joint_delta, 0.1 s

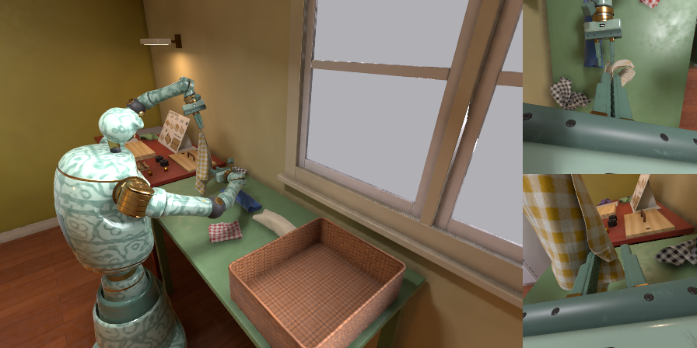R joints 71 5 -62 53 -59 64 -105, 575 137 173, -10 99 -5, 100 10 0, 30. L joints 141 35 -102 77 164 -109 158, 528 161 426, 13 -34 -93, -96 18 -20, 2. Torso joints 280. Base. Camera -78 -1149 819, 55 72 -43, 80 -61 0

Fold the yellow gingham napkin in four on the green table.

L500500500500500500501498 B500500500
